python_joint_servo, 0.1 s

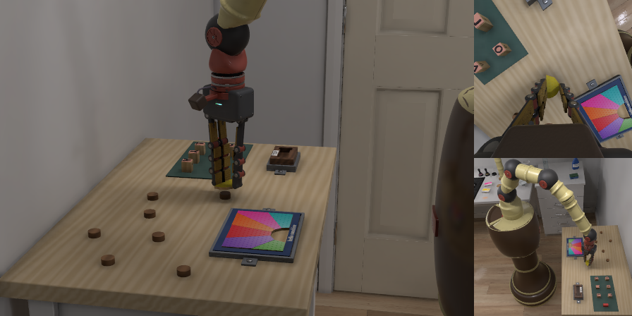R joints 28 31 52 65 -1 32 94, 565 -286 48, 0 -1 -100, -86 52 0, 28. Torso joints 404. Base. Camera 330 1019 533, 16 -93 -32, -99 -16 -1
arm.servo_j([0.490, 0.540, 0.903, 1.130, -0.013, 0.560, 1.637])
arm.gripper.move(0.028)
torso.move(0.404)
base.move(0.000, 0.000, 0.000)

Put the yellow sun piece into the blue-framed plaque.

arm.servo_j([0.483, 0.504, 0.908, 1.161, -0.012, 0.563, 1.512])
arm.gripper.move(0.025)
